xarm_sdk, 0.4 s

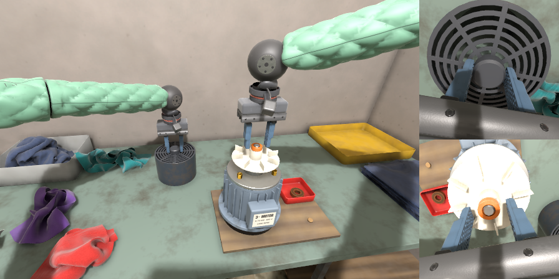R 543 -324 282, 0 0 -100, 23 97 0, 46. L 835 -151 127, -1 0 -100, 22 98 0, 41. Camera 148 -37 568, 81 -31 -50, -36 -93 0
right.set_servo_cartesian([543.4, -324.4, 282.3, -179.8, 0.0, 166.9])
right.set_gripper_position(353)
left.set_servo_cartesian([834.8, -150.6, 127.0, -180.0, -0.3, 167.2])
left.set_gripper_position(318)

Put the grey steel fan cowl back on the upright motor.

right.set_servo_cartesian([555.9, -347.9, 317.7, -179.8, -0.1, 166.9])
left.set_servo_cartesian([834.7, -150.3, 208.6, -179.9, -0.2, 167.2])
left.set_gripper_position(11)
